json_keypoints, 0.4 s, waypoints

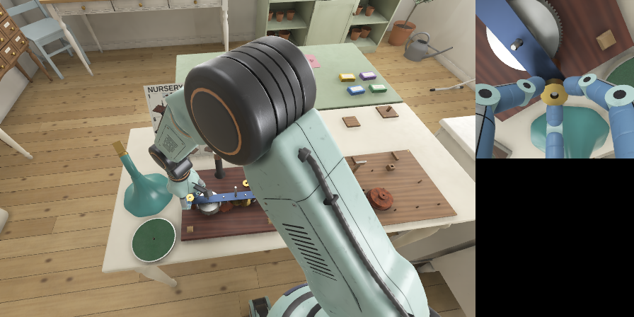R 387 311 92, 1 0 -100, -38 92 -1, 21, tips 0 -19 145, 16 9 145, -15 9 145. Base. Head -8 54. Camera 43 200 759, 58 -8 -81, -14 -99 0
{"arm": {"points": [386.8, 311.3, 212.1, 395.2, 292.0, 92.2, 379.6, 329.7, 92.0], "thumb": [0.0, -19.2, 145.4], "index": [15.8, 9.0, 145.2], "middle": [-15.4, 8.9, 144.8]}, "base": [0.0, 0.0, 0.000], "head": [-0.142, 0.943]}

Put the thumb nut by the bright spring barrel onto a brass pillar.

{"arm": {"points": [386.8, 311.1, 211.0, 379.4, 299.6, 91.1, 393.2, 321.9, 91.0], "thumb": [0.0, -6.3, 139.7], "index": [-3.8, -1.8, 133.6], "middle": [0.9, 0.4, 135.6]}, "head": [-0.144, 0.943]}
